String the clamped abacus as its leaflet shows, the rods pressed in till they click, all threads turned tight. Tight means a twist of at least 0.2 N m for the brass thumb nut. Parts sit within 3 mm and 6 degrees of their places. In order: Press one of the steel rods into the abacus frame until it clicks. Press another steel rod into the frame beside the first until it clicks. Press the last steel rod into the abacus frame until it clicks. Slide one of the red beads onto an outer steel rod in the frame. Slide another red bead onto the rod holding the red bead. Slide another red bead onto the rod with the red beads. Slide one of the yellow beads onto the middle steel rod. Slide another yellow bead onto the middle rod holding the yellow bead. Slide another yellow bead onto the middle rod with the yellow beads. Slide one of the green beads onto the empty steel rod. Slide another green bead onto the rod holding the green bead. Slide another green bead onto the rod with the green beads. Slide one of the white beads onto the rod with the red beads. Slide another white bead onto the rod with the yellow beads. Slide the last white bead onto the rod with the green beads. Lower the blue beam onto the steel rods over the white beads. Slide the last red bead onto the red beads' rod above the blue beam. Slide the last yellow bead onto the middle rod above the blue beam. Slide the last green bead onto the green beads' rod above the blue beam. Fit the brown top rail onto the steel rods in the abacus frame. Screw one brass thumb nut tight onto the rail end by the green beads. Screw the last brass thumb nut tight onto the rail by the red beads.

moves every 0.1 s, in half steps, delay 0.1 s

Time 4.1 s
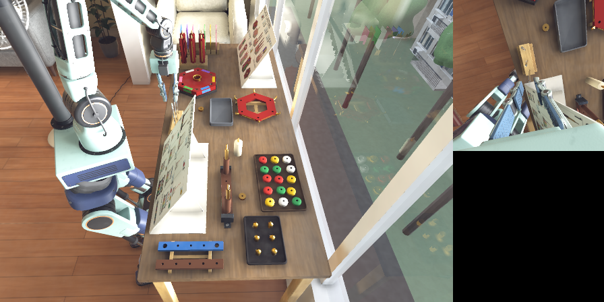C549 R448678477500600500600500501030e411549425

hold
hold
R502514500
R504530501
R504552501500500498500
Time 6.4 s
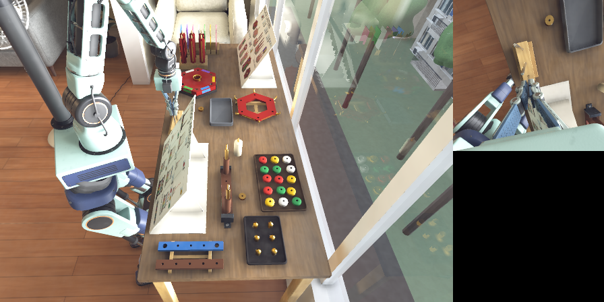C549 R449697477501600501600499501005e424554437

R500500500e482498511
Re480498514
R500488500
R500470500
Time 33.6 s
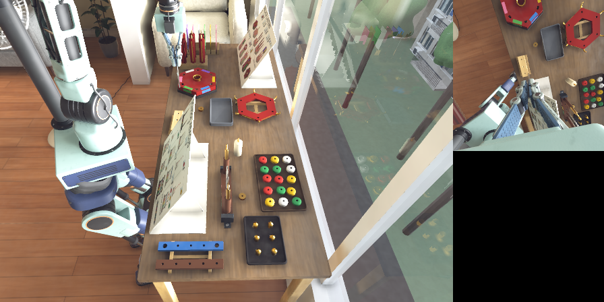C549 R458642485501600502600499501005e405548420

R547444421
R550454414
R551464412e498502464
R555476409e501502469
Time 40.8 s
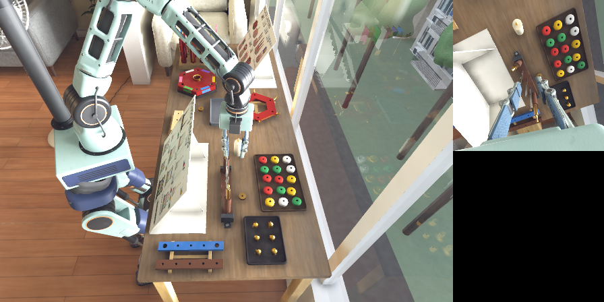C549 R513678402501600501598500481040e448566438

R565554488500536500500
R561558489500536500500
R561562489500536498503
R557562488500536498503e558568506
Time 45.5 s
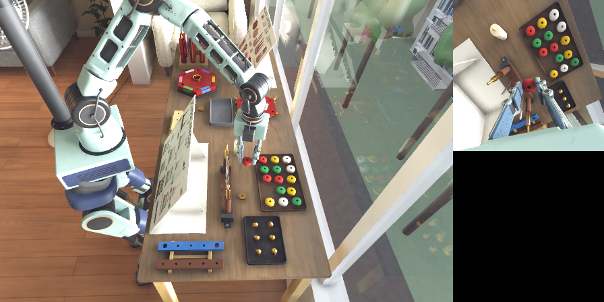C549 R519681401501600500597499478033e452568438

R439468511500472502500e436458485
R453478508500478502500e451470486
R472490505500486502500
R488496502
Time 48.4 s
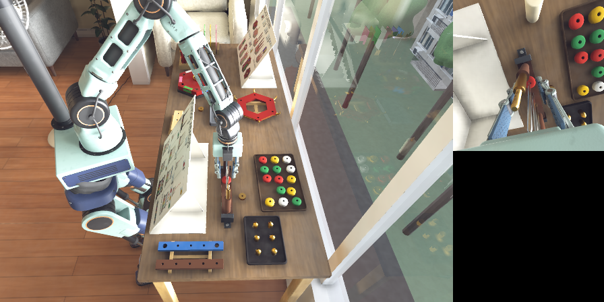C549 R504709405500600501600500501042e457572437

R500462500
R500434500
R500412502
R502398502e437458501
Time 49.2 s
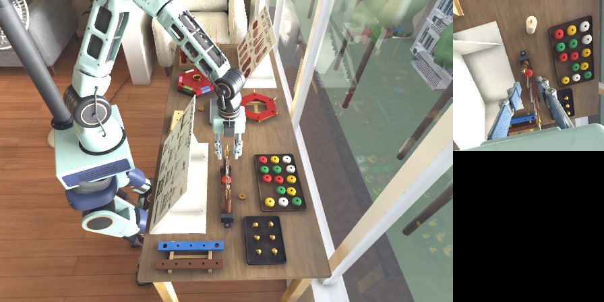C549 R506678405501600501600499505042e439560435

R583516508498470502500
R591540508500468500500e581556508
R589552507502466500500e580560504
R585558507502466500500e577564497
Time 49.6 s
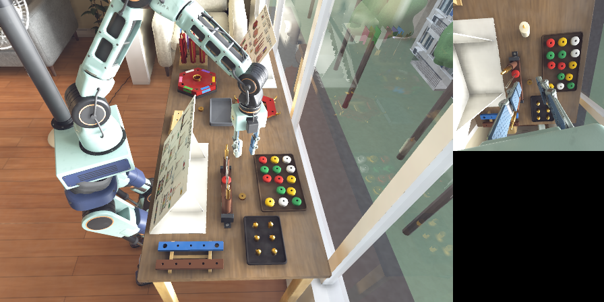C549 R521680406500600500597500524042e451567436

R585564507500466498500
R583568508500466498500
R576568507502466498500
R574572505501466496500
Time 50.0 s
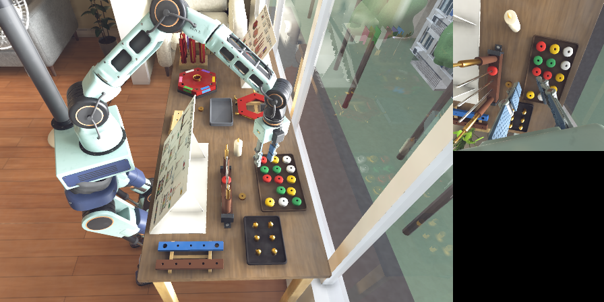C549 R539693408499600500587501549042e468583435

R570574506501468496500
R554564505500474498500
R535548502500482498500e524548496
R517528503501488496500
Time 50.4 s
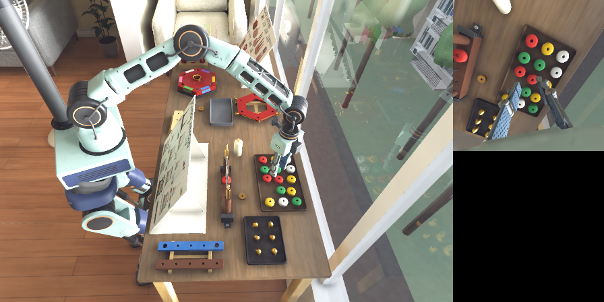C549 R554708408499600500574501568042e479599430

R506514501
R502504500
R502502500
R500500500500500500500
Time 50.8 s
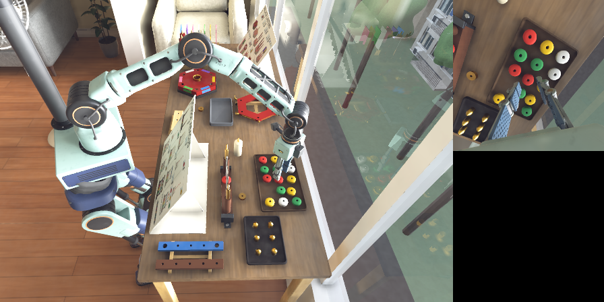C549 R556712409500600500570500571042e481602430

R500500500
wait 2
R498512498
R498526498
R498536498
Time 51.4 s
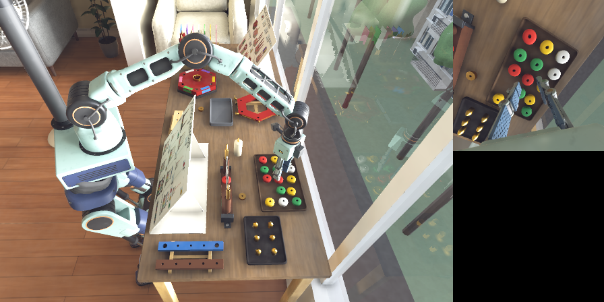C549 R556714408500600500570500571042e482604430

R500538500
R500528500
R500514500
hold
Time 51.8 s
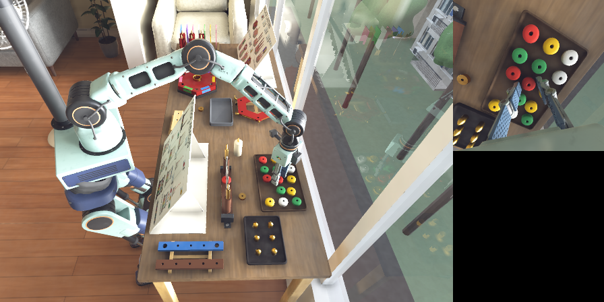C549 R556721408500600500570500571042e483607429

hold
R500500500500500500478
hold
hold
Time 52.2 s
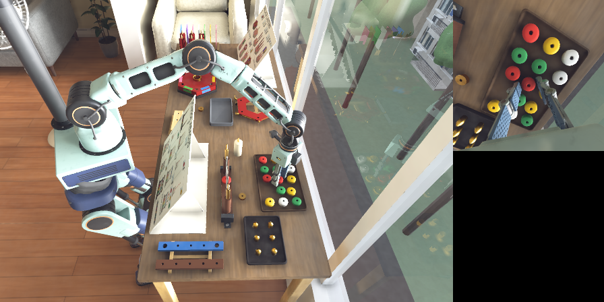C549 R556721408500600500570500571040e483607429

hold
hold
hold
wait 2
R500484500
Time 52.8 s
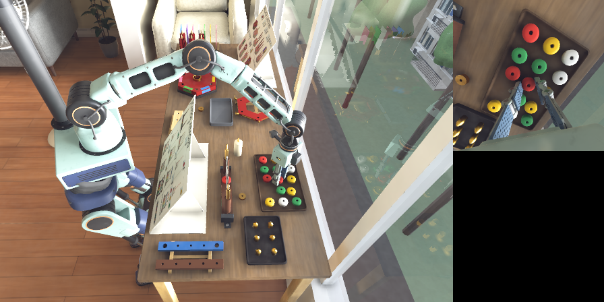C549 R556721408500600500570500571033e483607429

R498464500500502500500
R490436500500514500500
R479418498500526500500e471444517
R465410496500530500500e461434521
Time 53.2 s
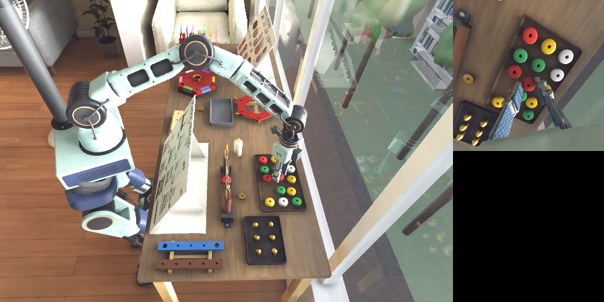C549 R554711408501600500575499566033e479598431

R449416497500530502500e454430518
R436424495500532502500
R428430493498532502500
R421438490498532502500
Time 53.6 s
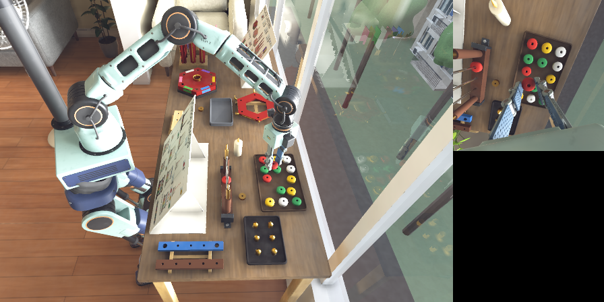C549 R542693407501600501589498546033e467581435

R417446490500532502500
R413450491500532502500e433440510
R409454490501530504500e430446508
R409460490501530504500
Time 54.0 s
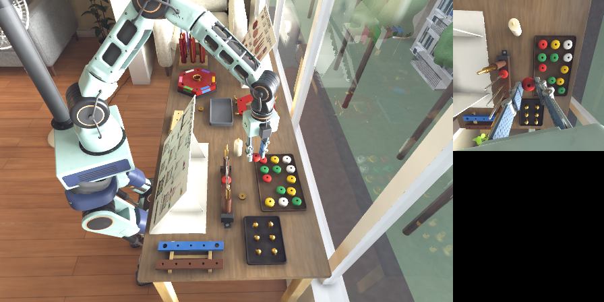C549 R523681406502600501597498524033e451567436

R413466489498530502500
R428474493498524502500
R448482495498518502500
R473492497500510502500
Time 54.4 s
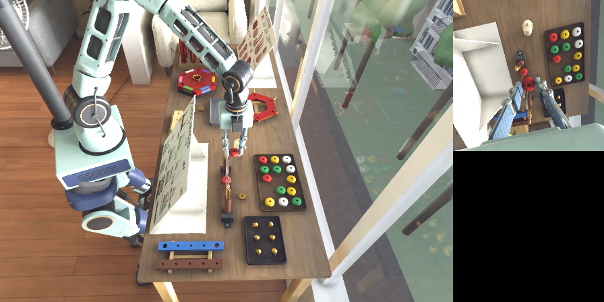C549 R506675404501600501600499504033e437558434

R487496498500504502500
hold
hold
hold
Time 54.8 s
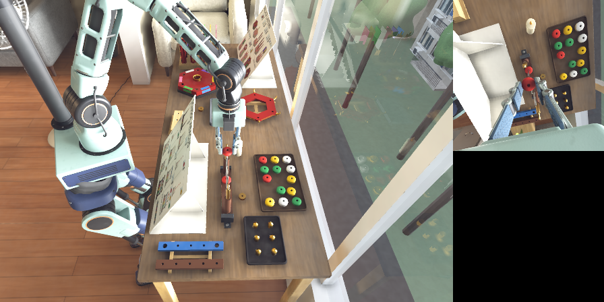C549 R503674404500600501600500501033e436558434

hold
R500500500
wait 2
R500512500
R502522500
R502524500
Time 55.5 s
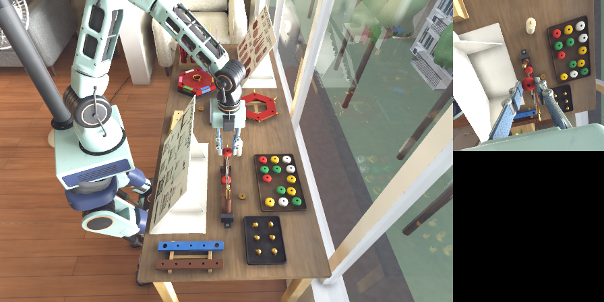C549 R504676404500600501600500501033e437558434

R500524500
R500526500
R498534500e520512511
R500554500e533522512
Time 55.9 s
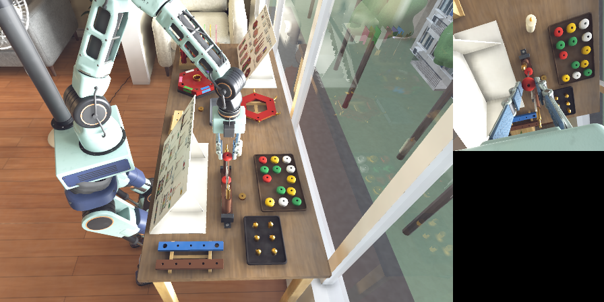C549 R504683404500600501600500501033e441561435

R500574500e544530508
R500586500e552534505
R500582500e551534501
R500572500e544532498
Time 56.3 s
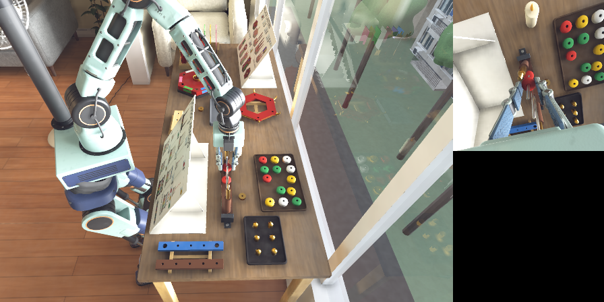C549 R504698404500600501600500501033e449566437

R498558500e534526496
R498536500e520516496
R500514502500500500510e508508499
R500502500500500500509e502502500
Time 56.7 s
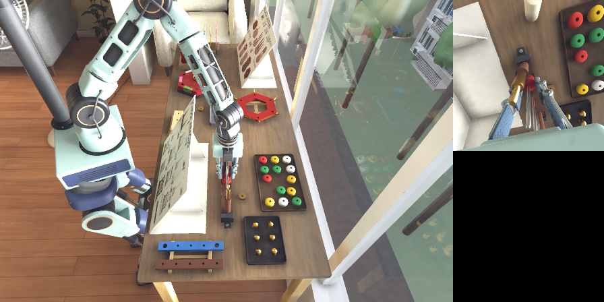C549 R504709404500600501600500501034e457572436

R500500500
hold
hold
hold
R500482500
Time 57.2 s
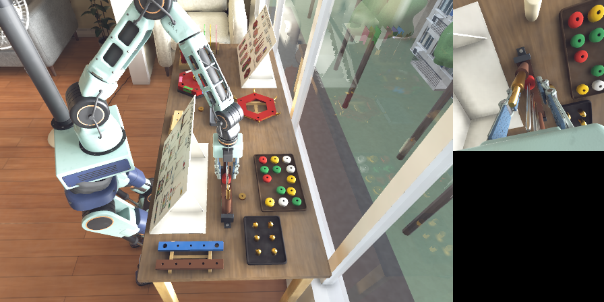C549 R504709404500600501600500501042e457572436

R500460500
R500432500
R502408502e441458502
R502396502e437458501
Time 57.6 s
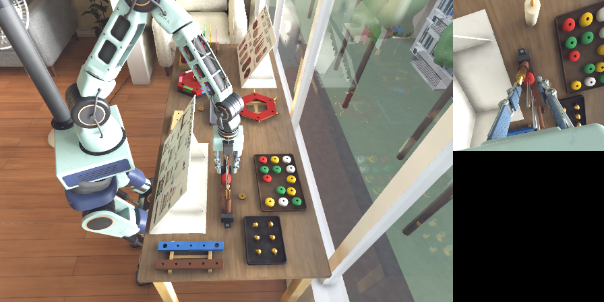C549 R504695404501600501600499501042e448565436

R504398501e442464496
R517416503e463478496
R535442504e492496501
R563484509e537524512
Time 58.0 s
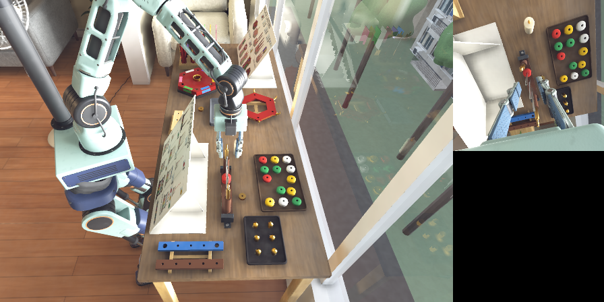C549 R507676405501600501600499501042e440560436

R581526512e571548520
R586554513e583562520
R582564514
R577572513
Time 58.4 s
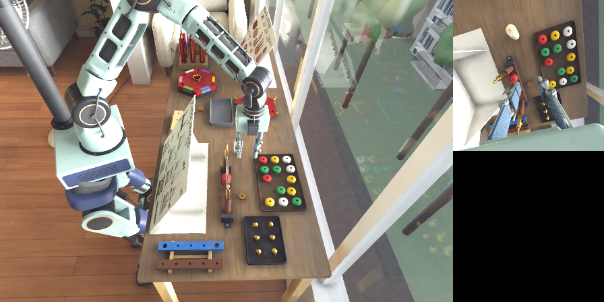C549 R523683407499600501600501501042e452569439

R573578511
R567584510500500498500
R559584510e557576502
R542572507
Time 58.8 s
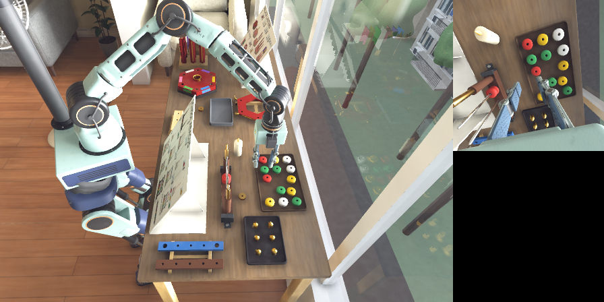C549 R539700409499600500600501501042e468585439

R527558503
R513534502
R504518501
hold
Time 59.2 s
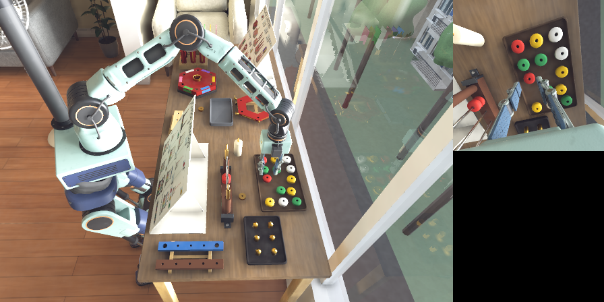C549 R544711410500600500600500501042e475596439

hold
hold
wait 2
R502512500
R502526500
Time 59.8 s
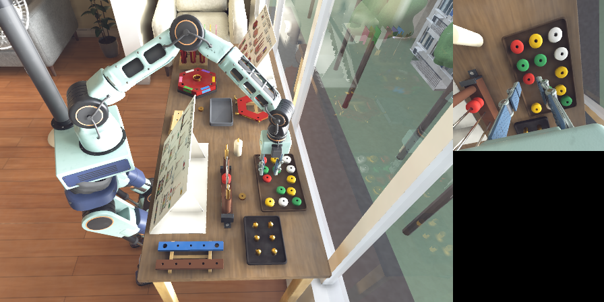C549 R544711410500600500600500501042e475596439

R500540500
R500542500
R500530500
R500514500
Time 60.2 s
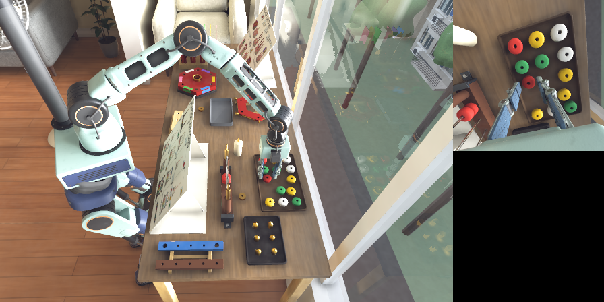C549 R544719410500600500600500501042e478600438

R500504500
hold
hold
R500500500500498500486
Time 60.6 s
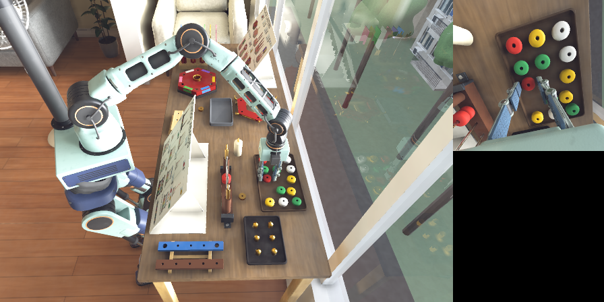C549 R544720410500600500600500501042e478601438

hold
hold
hold
hold
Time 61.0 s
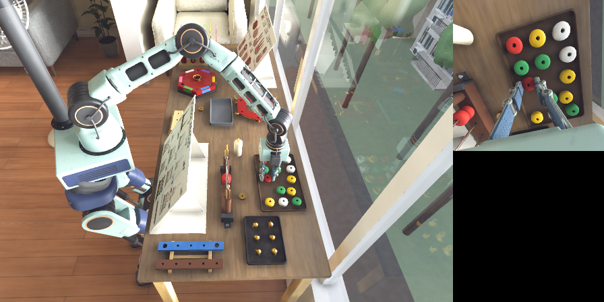C549 R544720410500600500600500502031e478601438

hold
R500500500500500500496
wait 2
R500484500
R498462500e488480510
R492434499
R483414497
